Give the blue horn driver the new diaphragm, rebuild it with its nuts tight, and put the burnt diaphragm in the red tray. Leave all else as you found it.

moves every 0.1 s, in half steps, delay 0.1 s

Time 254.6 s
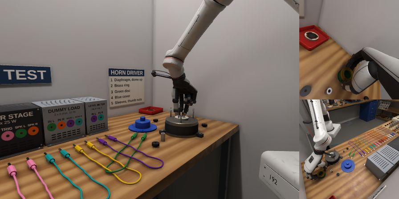C508 R541544467500600500554500584052t521529677i533602678m509602678r486557585l470557577e569426361

R488408459500502500500r499501496l500501497
R486422436
R484440419r499501497l500501498
R483460406
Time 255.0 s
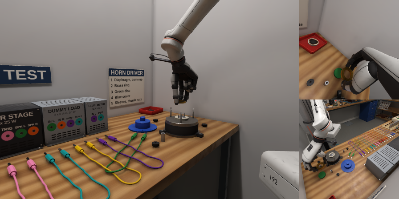C508 R539527457500600501555499583052t521529677i533602678m509602678r486558581l470558574e573418350

R484474399r500502499l500501499
R489488398
R491498401
R495508414r500502499
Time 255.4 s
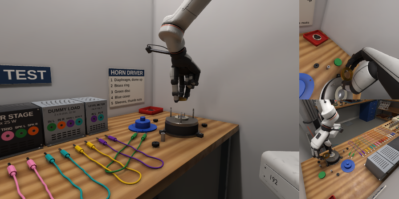C508 R536522436500600501555499583052t521529677i533602678m509602678r486560580l469559573e578412335

R498518431
R500534459
R501546480
R500542494
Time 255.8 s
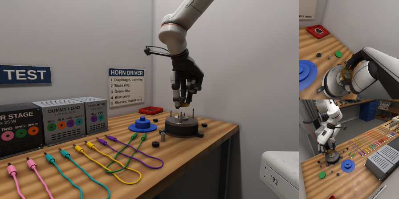C508 R535528423500600501555499583052t521529677i533602678m509602678r486561579l469559572e581410328

R500530497
R501514499
hold
hold
